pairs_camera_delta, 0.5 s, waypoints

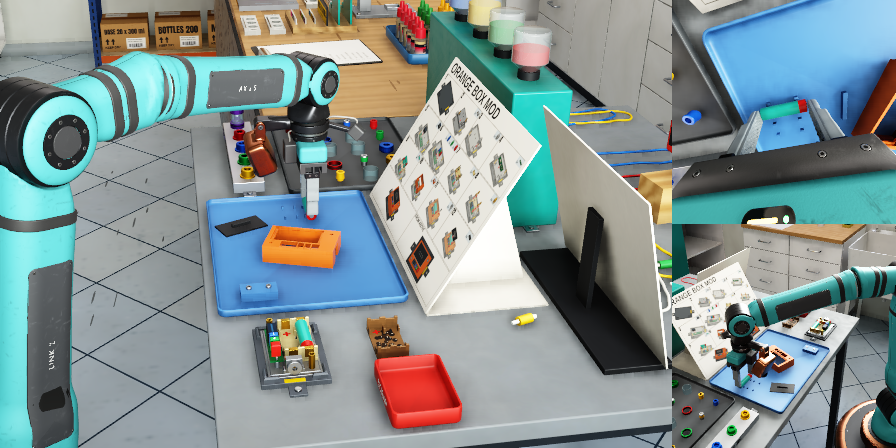R -48 -44 1694, -1 89 45, 16 45 -88, 65. Camera 756, 1 -89 -45

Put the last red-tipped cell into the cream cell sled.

position x=-1 y=+0 z=+0 rotation rx=-0.1 ry=+0.0 rz=+0.0 grip=-12
